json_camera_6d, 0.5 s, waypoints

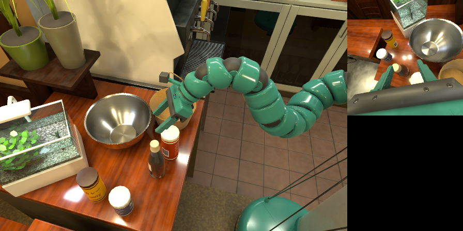R -47 16 726, -65 59 49, -16 -73 67, 62. Camera 824, 0 -64 -77
{"arm": {"position": [-0.047, 0.016, 0.726], "rotation": [-0.748, -0.355, -0.561, -0.155, -0.728, 0.668], "gripper": 0.062}}

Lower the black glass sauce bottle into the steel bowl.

{"arm": {"position": [-0.031, 0.061, 0.714], "rotation": [-0.680, -0.369, -0.634, -0.179, -0.755, 0.631], "gripper": 0.062}}
